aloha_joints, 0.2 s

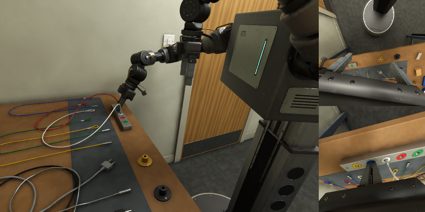R joints 59 46 -70 97 -58 -29 99, 601 -273 843, 45 21 -87, -42 91 0, 7. L joints 127 -5 -94 121 -63 27 -138, 316 -33 1100, 0 0 -100, 0 100 0, 110. Torso joints 749. Base. Camera 440 576 1268, -6 -90 -43, -100 3 8
[2.221, -0.091, -1.646, 2.116, -1.091, 0.474, -2.411, 1.00, 1.029, 0.808, -1.216, 1.699, -1.006, -0.511, 1.723, 0.06, 0.749, 0.000, 0.000, 0.000]

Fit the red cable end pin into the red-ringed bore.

[2.221, -0.091, -1.646, 2.117, -1.091, 0.473, -2.411, 1.00, 1.054, 0.812, -1.206, 1.722, -1.050, -0.507, 1.760, 0.00, 0.749, 0.000, 0.000, 0.000]
